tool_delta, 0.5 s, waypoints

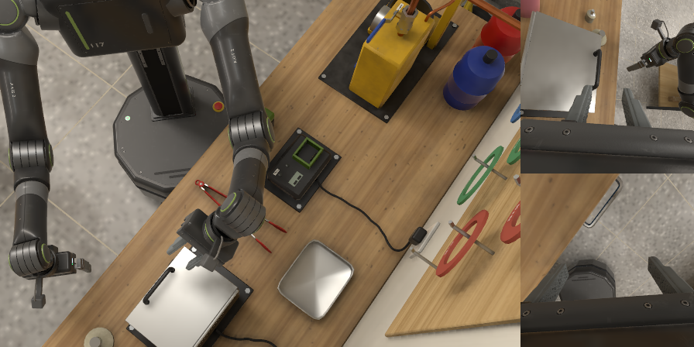R -490 1358 190, 0 100 0, -99 0 -14, 110. L -161 1115 187, -62 74 -25, -73 -42 54, 41. Camera 1418, 0 95 31, 100 0 0

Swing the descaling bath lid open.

R500501545500500500500 L477481533
